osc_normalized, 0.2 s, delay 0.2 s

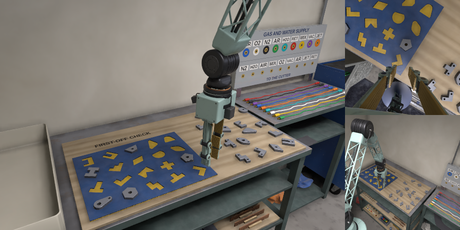R 211 -606 939, 2 0 -100, -94 -35 -2, 46. Base. Camera 714 -21 1485, -45 -77 -45, -86 51 0

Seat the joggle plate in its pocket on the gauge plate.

[-0.316, 0.020, -0.005, 0.008, -0.005, -0.291, 0.48, 0.000, 0.000, 0.000]
